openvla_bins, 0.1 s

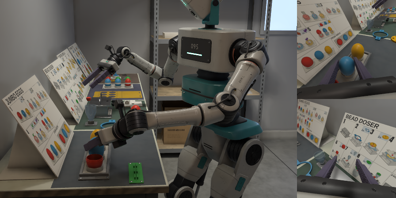R -304 -75 1776, -67 67 -33, -59 -20 78, 72. L -191 163 1249, -60 35 72, 72 -16 68, 56. Base. Camera 1325, 1 -97 -24

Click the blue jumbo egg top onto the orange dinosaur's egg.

128 128 128 128 128 128 143 128 128 128 128 128 128 143 128 128 128
